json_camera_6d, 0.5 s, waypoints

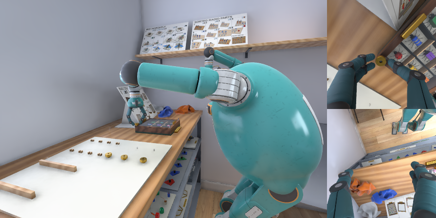R 324 -165 1173, 3 98 17, -52 17 -84, 126, tips 0 -75 146, 12 74 147, -12 74 147. L -156 76 948, 3 98 18, 95 -9 30, 28, tips 0 23 145, 12 -23 147, -12 -22 147. Base. Camera 299, -3 -98 -17
{"right": {"position": [0.324, -0.165, 1.173], "rotation": [0.855, 0.063, -0.514, -0.517, 0.165, -0.840], "gripper": 0.126, "thumb": [0.000, -0.075, 0.146], "index": [0.012, 0.074, 0.147], "middle": [-0.012, 0.074, 0.147]}, "left": {"position": [-0.156, 0.076, 0.948], "rotation": [-0.314, -0.165, 0.935, 0.949, -0.088, 0.304], "gripper": 0.028, "thumb": [0.000, 0.023, 0.145], "index": [0.012, -0.023, 0.147], "middle": [-0.012, -0.022, 0.147]}, "base": [0.000, 0.000, 0.000]}

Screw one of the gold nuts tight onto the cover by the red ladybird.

{"right": {"position": [0.324, -0.165, 1.173], "rotation": [0.855, 0.064, -0.514, -0.517, 0.165, -0.840], "gripper": 0.126, "thumb": [0.000, -0.075, 0.146], "index": [0.012, 0.074, 0.147], "middle": [-0.012, 0.074, 0.147]}, "left": {"position": [-0.157, 0.076, 0.949], "rotation": [-0.980, -0.006, 0.200, 0.197, -0.185, 0.963], "gripper": 0.028, "thumb": [0.000, 0.023, 0.145], "index": [0.012, -0.022, 0.147], "middle": [-0.012, -0.022, 0.147]}, "base": [0.000, 0.000, 0.000]}
